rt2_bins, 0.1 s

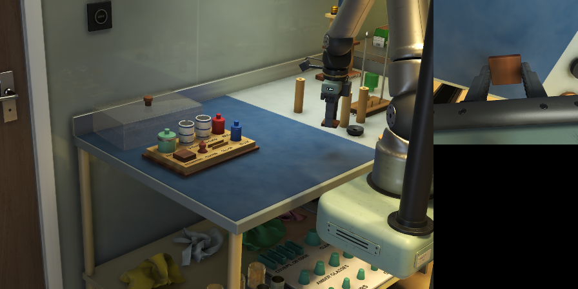R 404 -206 92, 0 -1 -100, 44 -90 1, 43. Camera -627 1219 738, 66 -64 -39, -68 -73 3

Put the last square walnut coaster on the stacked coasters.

0 136 146 131 129 127 123 169
